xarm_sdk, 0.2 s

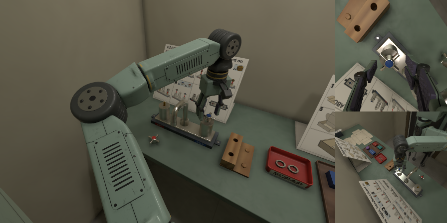R 698 148 144, 0 0 -100, -71 71 0, 58. Base. Head 31 40. Camera 229 44 523, 66 40 -64, 52 -86 0
arm.set_servo_cartesian([697.6, 147.9, 143.8, 179.8, 0.0, -135.0])
arm.set_gripper_position(410)
base.move(0.0, 0.0, 0.0)
head.move(31.2, 39.6)

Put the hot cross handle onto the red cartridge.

arm.set_servo_cartesian([691.6, 155.9, 176.8, 179.8, -0.1, -135.0])
base.move(0.1, 0.1, 0.0)
